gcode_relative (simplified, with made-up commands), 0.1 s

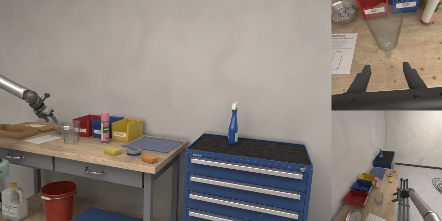R 269 -299 1087, 69 0 -73, 0 -100 0, 61. Base. Camera -1115 -1643 1446, 92 37 -15, 38 -92 3

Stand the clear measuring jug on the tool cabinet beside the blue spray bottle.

G91 G1 X10.0 Y-0.8 Z-9.4 A0.0 B0.0 C0.5 S61.4
